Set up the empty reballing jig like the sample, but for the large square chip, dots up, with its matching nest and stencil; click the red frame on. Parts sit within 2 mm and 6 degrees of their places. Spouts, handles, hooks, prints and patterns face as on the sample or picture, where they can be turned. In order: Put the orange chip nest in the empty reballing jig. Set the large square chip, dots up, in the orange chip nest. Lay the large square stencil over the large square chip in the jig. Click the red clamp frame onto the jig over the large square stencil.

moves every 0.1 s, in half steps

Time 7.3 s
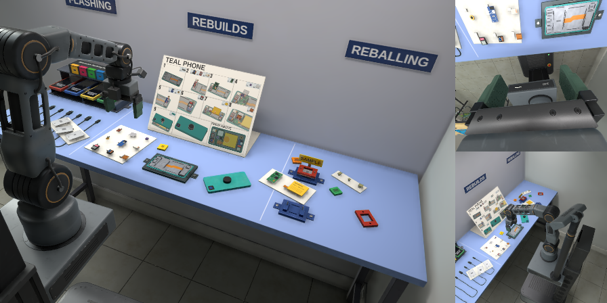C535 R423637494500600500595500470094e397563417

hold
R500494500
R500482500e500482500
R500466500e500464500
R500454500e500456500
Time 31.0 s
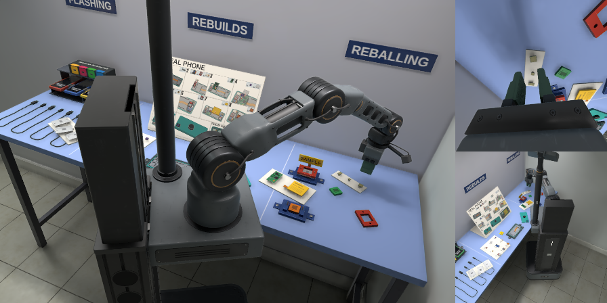C535 R635675481499600500445500416025e567593444

R499538494500502498500
R498548490
R496552493500502498500
R499548496
R500538498
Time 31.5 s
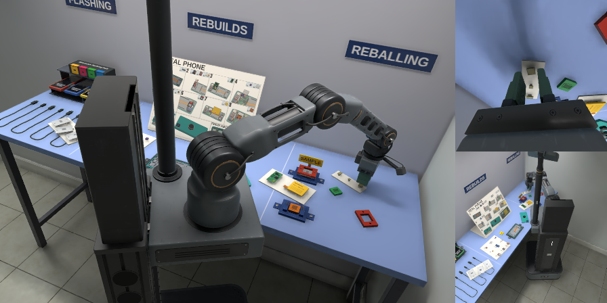C535 R635687480501600500444500417025e568598444

R500526500
R500518500
R500512500
R500506500
hold
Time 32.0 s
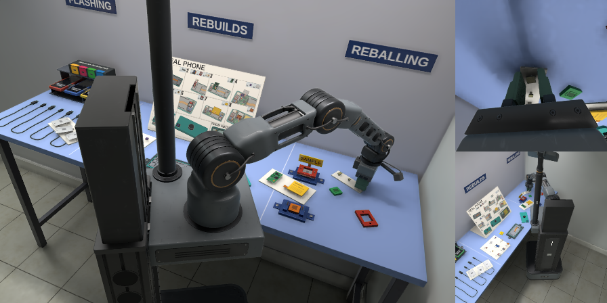C535 R635691480501600500444500417025e569601445

hold
R500502500500500502500
R500502500500502502497
hold
hold
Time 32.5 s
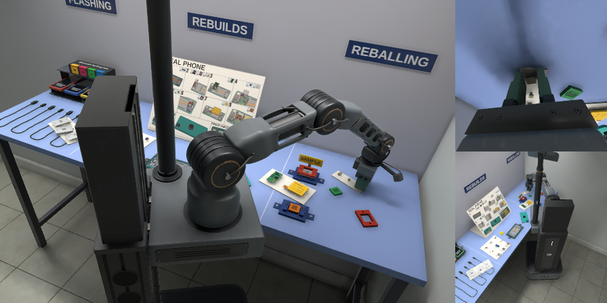C535 R635692480500600500444500417022e569601445

hold
R500500500500500500497
hold
R500500500500500500497
hold
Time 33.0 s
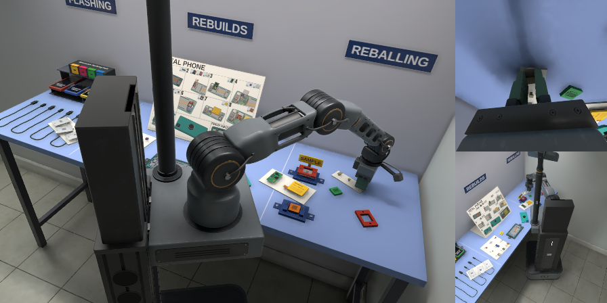C535 R635692480500600500444500417016e569601445

R500500500500500500497
hold
R500498500
R500492500
R500486500
R500476500
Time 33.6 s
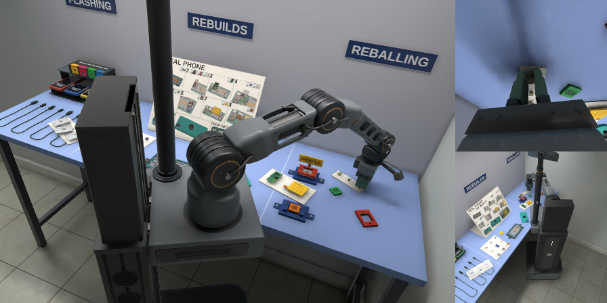C535 R635690480500600500444500417015e569600444

R500468500
R500470500
R500482500
R500492500
hold
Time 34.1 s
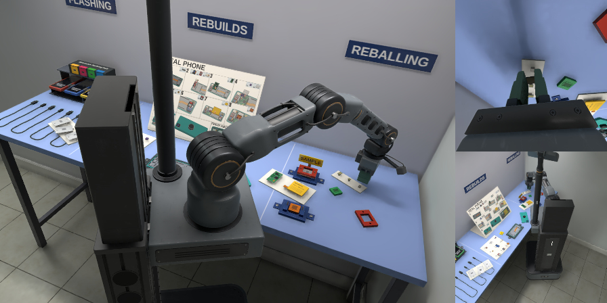C535 R635684480500600500444500417015e568597444

hold
hold
R498488498
R490474494500498500500
R470456484500496500500
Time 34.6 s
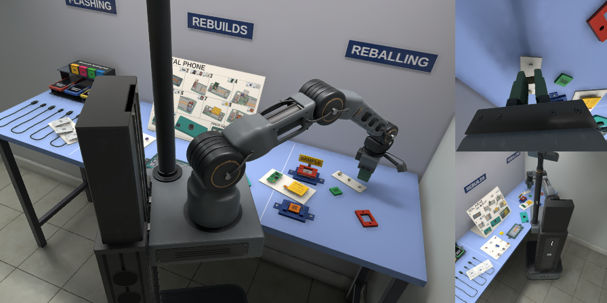C535 R633681479500600500444500417015e567594444

R449448472500494500500
R428450463500494500500
R414460455500494502500
R405470451498492502500
R402480448498490502500
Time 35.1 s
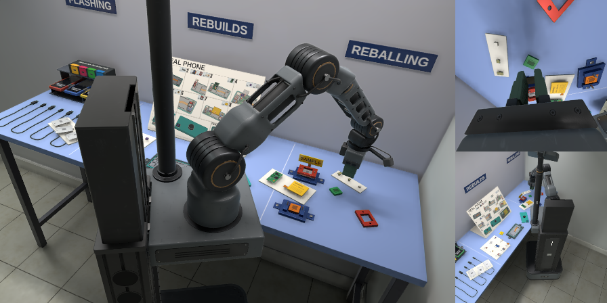C535 R612670468500600500450500413015e555569437

R400492448500490502500
R402500448500490500500
R402510448500490500500
R403518450498490502500
R405528451498492502500
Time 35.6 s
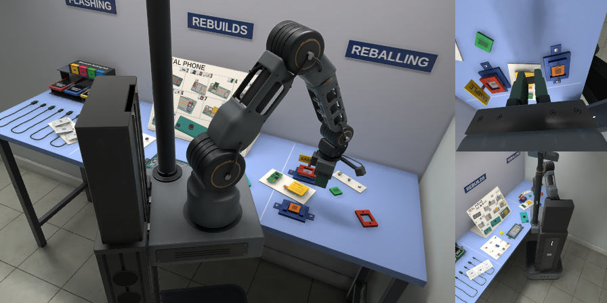C535 R585672454500600500458500409015e541555430

R412536452500492502500
R423546460500494502500
R440552468500494500500
R461546480
R484532491
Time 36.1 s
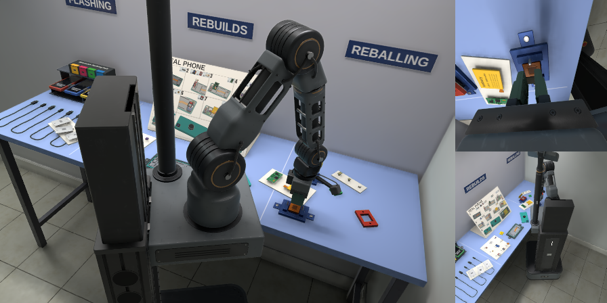C535 R570683446500600501463500407015e541555430

R495518497
hold
hold
hold
R500508502
R500516500
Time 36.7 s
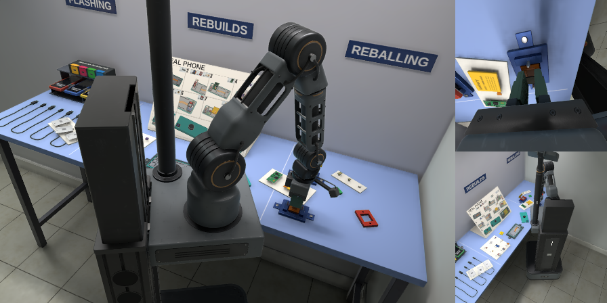C535 R569686446499600501463500407015e543557431

R500518500
R500516500498500500500
R500510500
hold
hold
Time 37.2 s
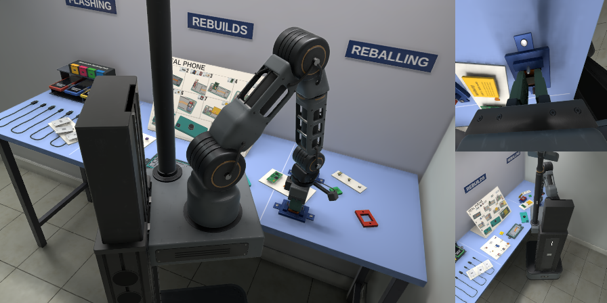C535 R569690446499600500463499407015e546559433

R498502500502500500500
R498504500502500500517
hold
hold
hold
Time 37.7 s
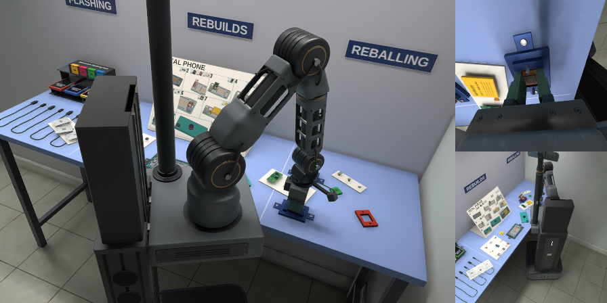C535 R569690446499600501463500407027e546560433

hold
hold
R500498500
R500490500
R500478500
R500458500
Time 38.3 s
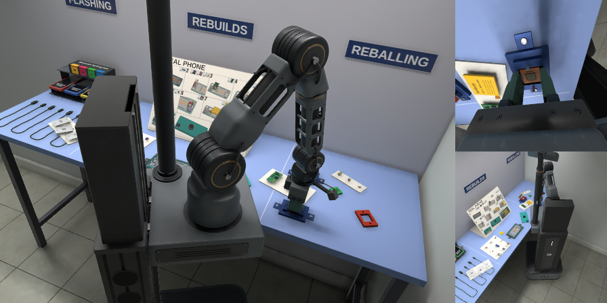C535 R569688446499600500463500407032e544558432

R502438500
R502418500
R500408500
R500410498
R500424498
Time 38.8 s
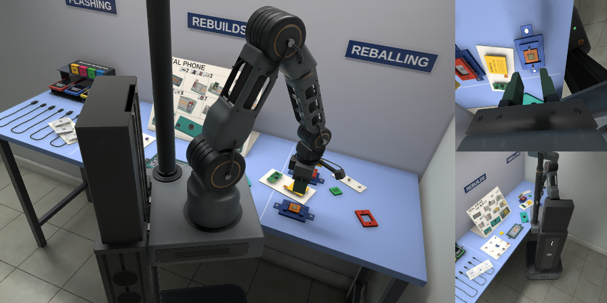C535 R569666446500600501463500407032e527547423

R502446500
R502468500
R502486500
R500496500
hold
hold
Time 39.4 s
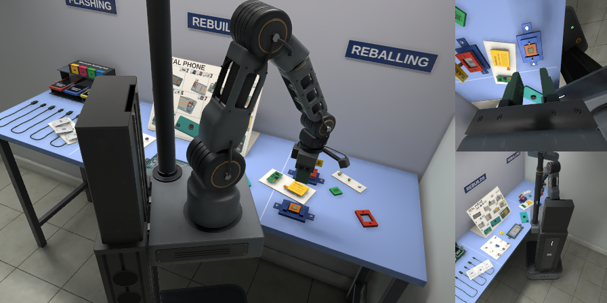C535 R569658446499600500463500407032e520544419

B499500500
B495500499
B488500498
B481500496
B476500495
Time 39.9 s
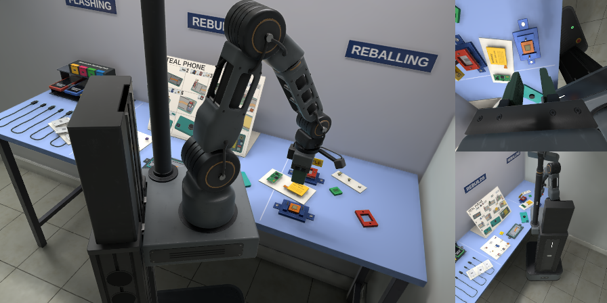C535 R565658444499600500462500407032e516544418

B470500493
B464500493
B458500491
B453500491
B449501489
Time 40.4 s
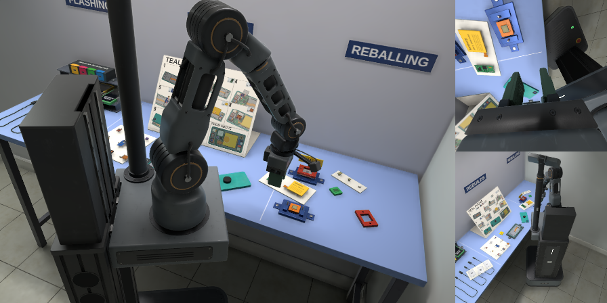C535 R546658440499600500460500409032e496544415

B445501489
B441501489
B436501490
B434501488
B431501488
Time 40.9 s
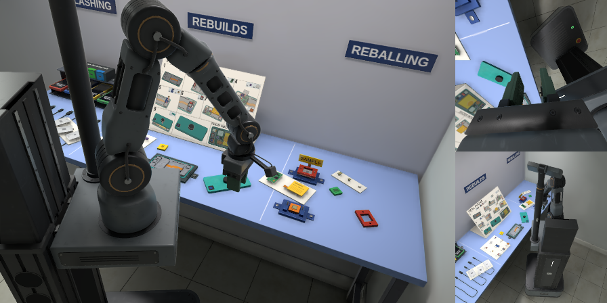C535 R515658432499600501455500410032e464544410

B430501487
B428501487
B427501487
B426501487
B426501486
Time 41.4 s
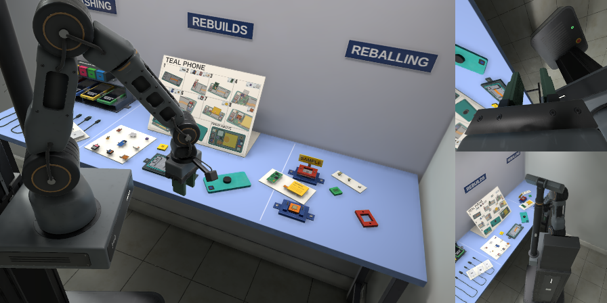C535 R477658426499600501451500413032e425544406

B427501486
B428501487
B429501487
B431501487
B434501488
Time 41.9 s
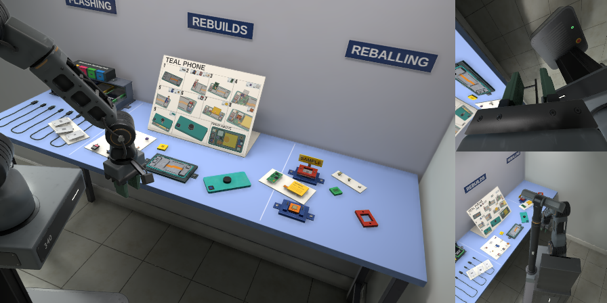C535 R439658422499600501447500416032e387544404

B438501489
B441501489
B444501490
B449500492
B454500493
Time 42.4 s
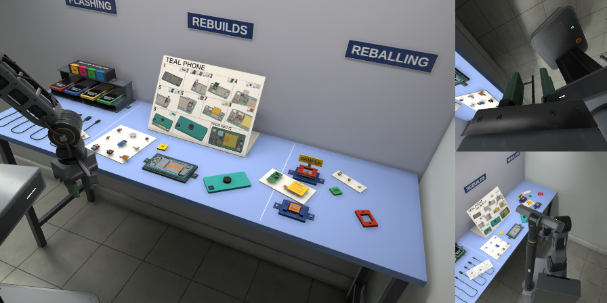C535 R409658420500600501443500418032e356544404

B460500492
B465500492
B471500494
B476500495
B482500496
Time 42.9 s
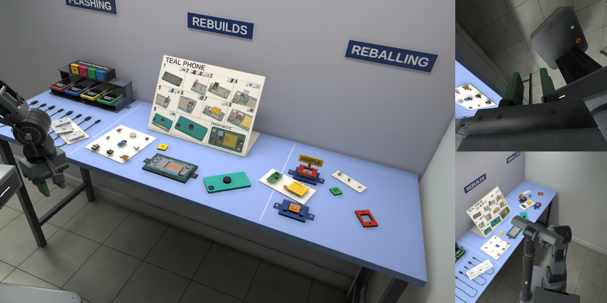C535 R391658419500600501441500419032e338544405

B489500497
B495500498
hold
hold
R494500511500498500500
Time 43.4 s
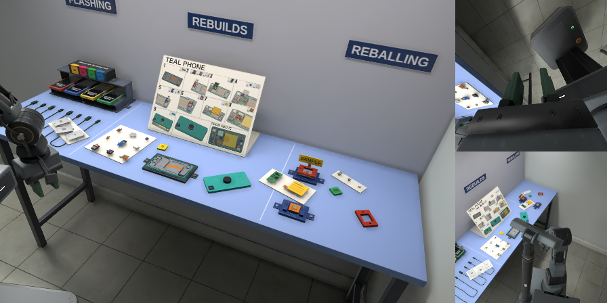C535 R389658419500600501441500419032e335544405

R490500527500496500521
R481500551500492500500
R471500572500488500500
R465498590500484500500
R464496598500480500500
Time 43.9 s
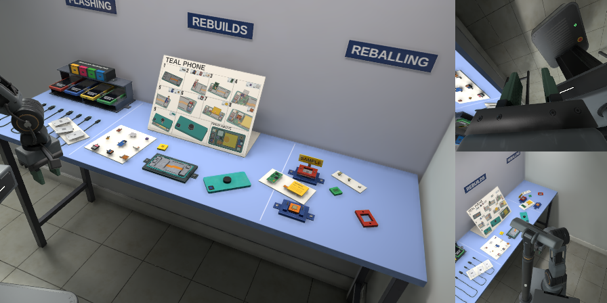C535 R383658434500600500448500414042e333544409

R468492603500478500500
R468490607502476500500
R468490607502476502500
R472488605500474502500
R474486606500474502500
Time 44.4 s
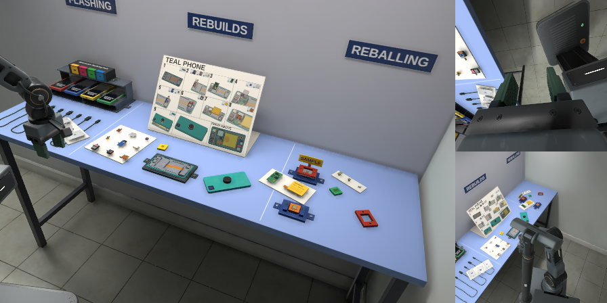C535 R374655462500600500468500405053e333546419

R477486608502474500500
R477486608502472500500
R477486608500470502500
R475488610500470502500
R475488608502472500500
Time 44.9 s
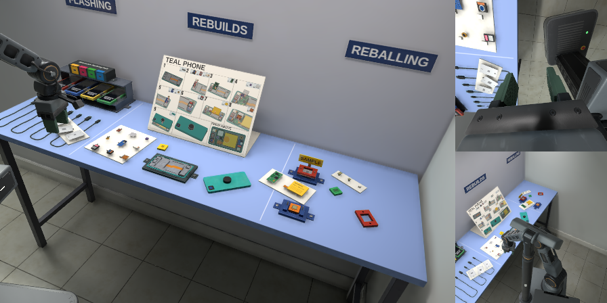C535 R368651491500600499494499400053e334551433

R474490606502472500500
R474492606500474500500
R470496607500474502500
R466498606502474502500
R461504603502474500500
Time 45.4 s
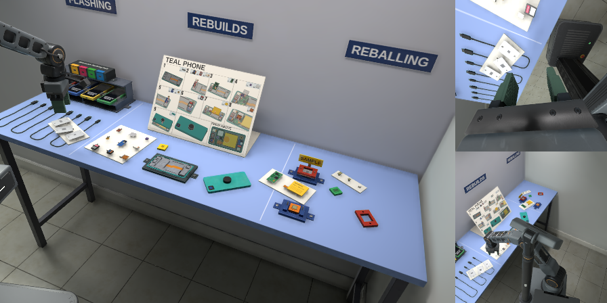C535 R360649520500600500519500402053e333562449

R457510600502476500500
R447522592502478500500
R442534580500480500500
R440546562500482500500
R446554543502486500500
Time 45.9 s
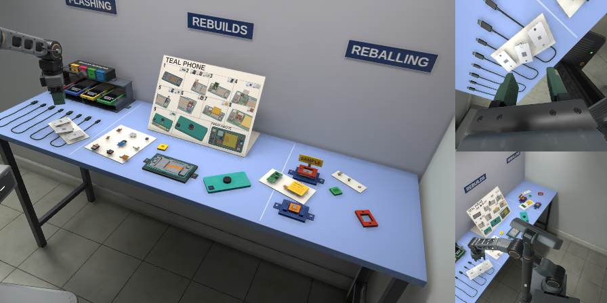C535 R346657543500600499538499408053e329578465

R464546520502490500500
R483532506502494502500
R494516501
hold
R500500500500500500500
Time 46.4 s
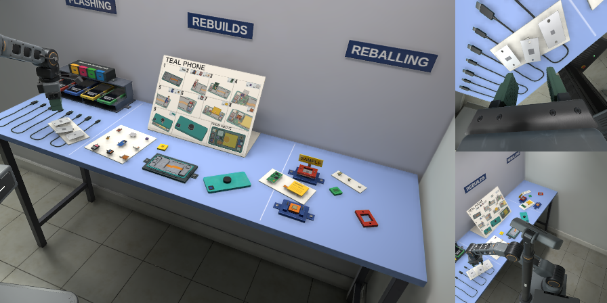C535 R340664546500600500543501410053e327583468

hold
R502502500
R502510500
R502522500
R504544499
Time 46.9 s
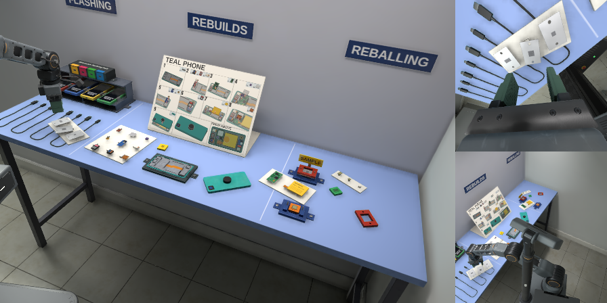C535 R341667546500600500543500410053e327584469

R506562499
R506572501
R506570501500502498500
R504552499
R500532500500500500500
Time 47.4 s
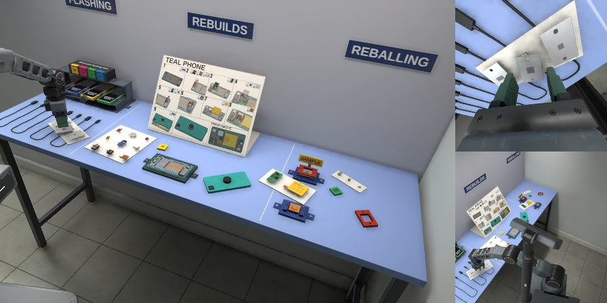C535 R342684546500600500542500409053e328593473

R500514500
R500504500
hold
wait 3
R498498500
hold
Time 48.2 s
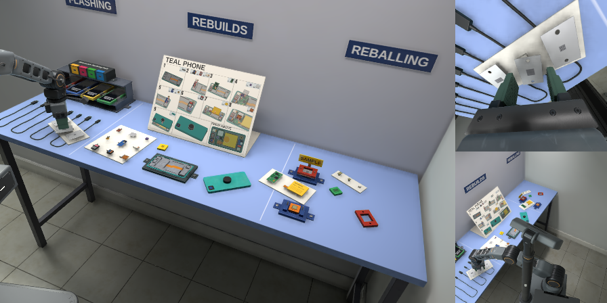C535 R342685546500600500542500409053e328595473

hold
hold
R500508500
R500518500
R500524500
R500524498
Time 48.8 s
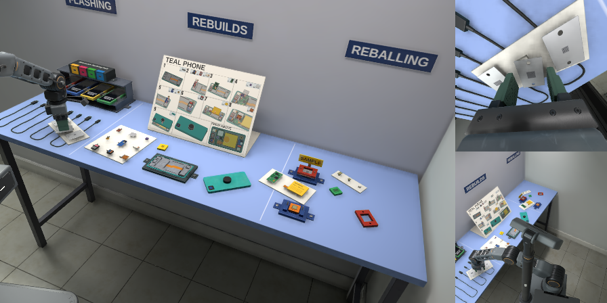C535 R342688546500600500542500409053e328597474

R500520498
R500514500
R500508500
hold
hold
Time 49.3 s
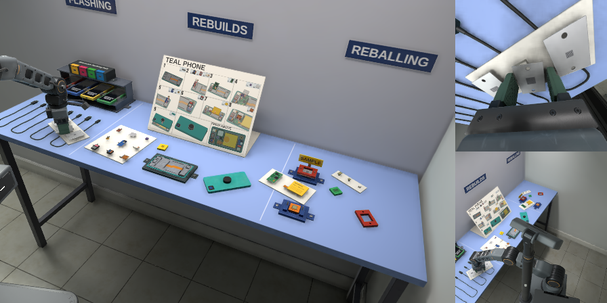C535 R342691546500600500542500409053e328599474

R500498500500500500497
hold
R500500500
R500500500500500500497
R500500500500500500497
R500500500500500500497
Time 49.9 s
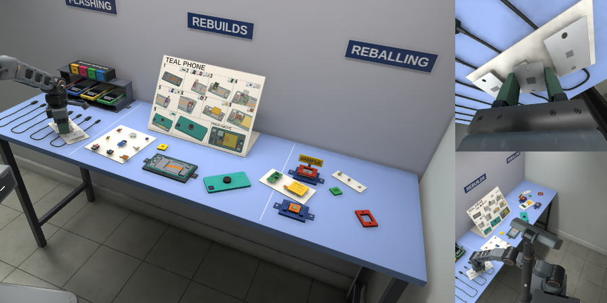C535 R342691546500600500542500409047e328599474

R500500500500500500497
hold
R500498500500500500497
R500490498
R500476498
R500452500
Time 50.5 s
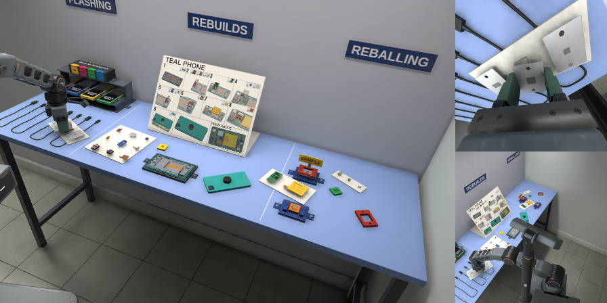C535 R342689546500600500542500409045e328597474

R500432500
R500412500
R500404500
R500410500
R500422500
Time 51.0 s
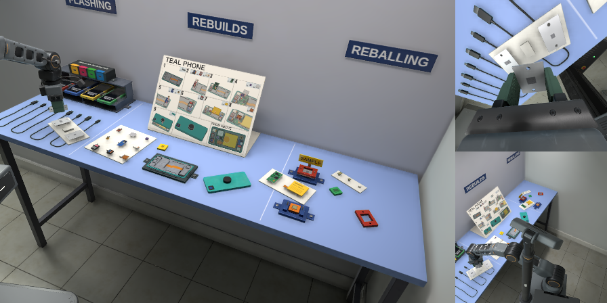C535 R342665546500600500542500409045e327585469

R500446500
R500468500
R500486500
hold
hold
hold
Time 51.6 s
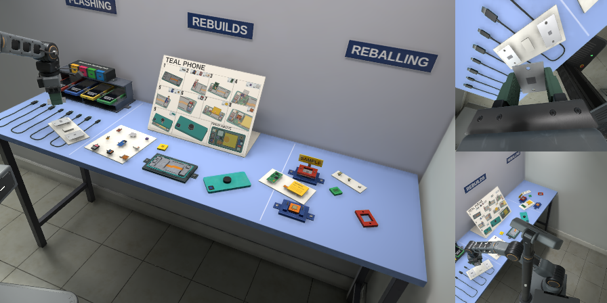C535 R342658546500600500542500409045e327582467

B501500500
B505500500
B511500500
B517500499
B523500498
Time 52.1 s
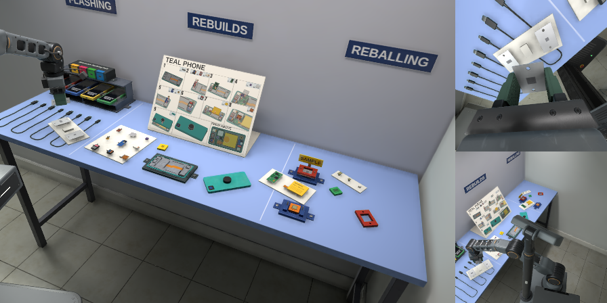C535 R347658546500600500542500409045e331582467

B529500498
B534500497
B540500497
B545500496
B549500497
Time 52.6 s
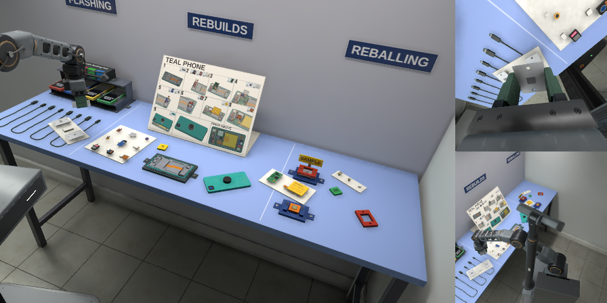C535 R369658543500600500541500409045e351582465

B553500496
B558500496
B561500495
B565500496
B567500496
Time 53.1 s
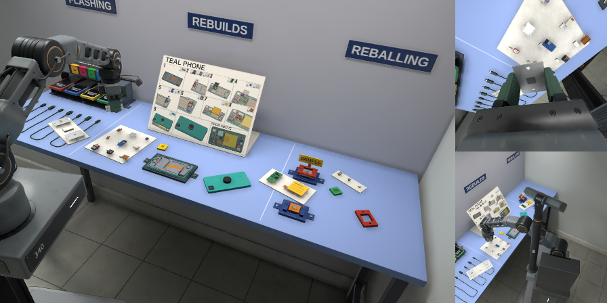C535 R404658539500600500540500408045e384582461

B569499495
B571499495
B573499496
B574500497
B575500496
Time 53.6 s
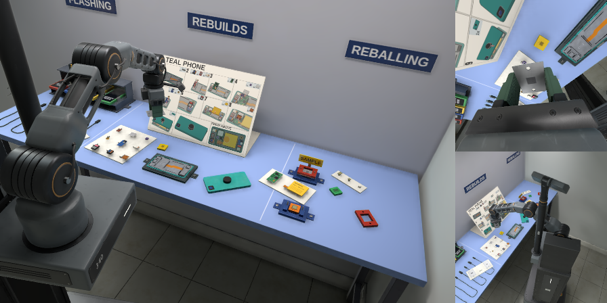C535 R445658533500600500539500408045e423582455

B575500496
B573499495
B573499495
B571500496
B570500497
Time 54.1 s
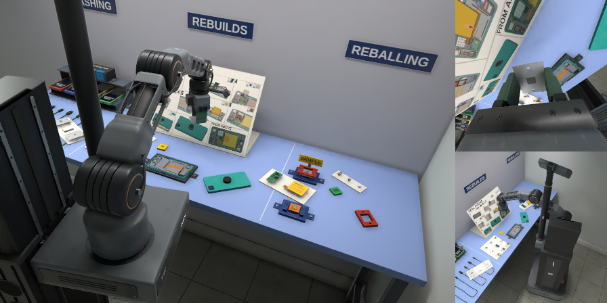C535 R487658526500600500537500407045e464582449

B567500496
B564500495
B561500496
B557500496
B553500496
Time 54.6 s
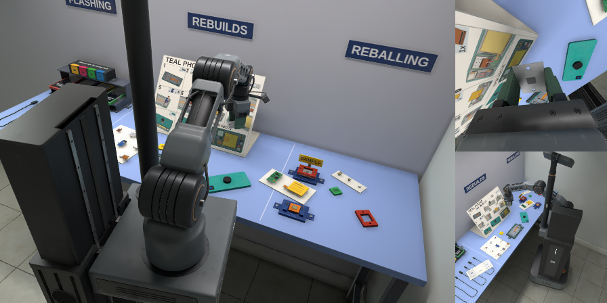C535 R522658520500600500536500407045e498582443

B549500497
B544500497
B539500497
B534500497
B528500498
